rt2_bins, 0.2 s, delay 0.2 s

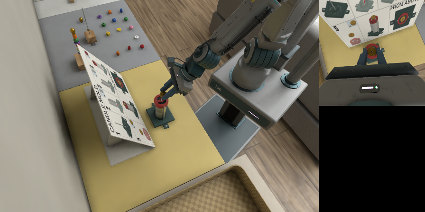R 454 -156 175, 48 -32 -82, -56 -83 0, 27. Camera 824 161 873, -38 -35 -85, -72 69 4

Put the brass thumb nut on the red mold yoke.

0 129 128 120 129 128 128 221
